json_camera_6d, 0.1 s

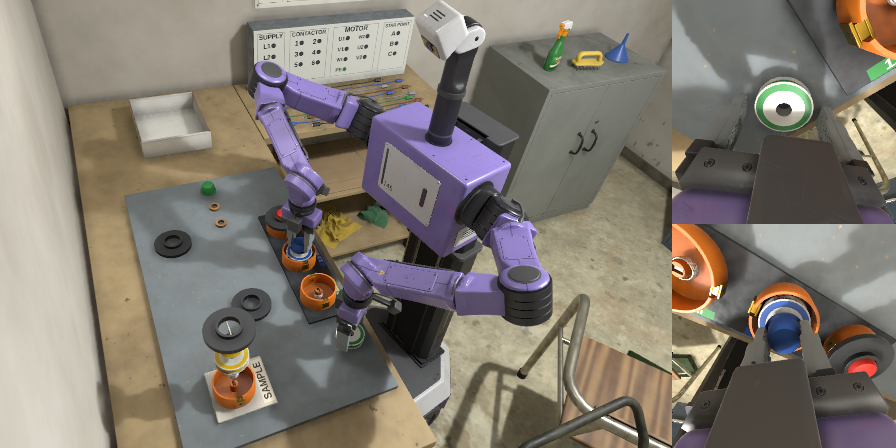R -96 50 1383, -9 72 68, -89 -36 27, 38. L 36 258 1254, -9 73 68, 44 -58 68, 86. Base. Camera 1078, 9 -73 -68
{"right": {"position": [-0.096, 0.050, 1.383], "rotation": [-0.445, 0.585, -0.678, -0.891, -0.364, 0.270], "gripper": 0.038}, "left": {"position": [0.036, 0.258, 1.254], "rotation": [-0.892, -0.361, 0.271, 0.442, -0.583, 0.681], "gripper": 0.086}, "base": [0.000, 0.000, 0.000]}

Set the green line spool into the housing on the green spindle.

{"right": {"position": [-0.096, 0.054, 1.387], "rotation": [-0.444, 0.583, -0.680, -0.891, -0.364, 0.270], "gripper": 0.028}, "left": {"position": [0.036, 0.258, 1.254], "rotation": [-0.893, -0.361, 0.271, 0.442, -0.583, 0.681], "gripper": 0.046}, "base": [0.000, 0.000, 0.000]}
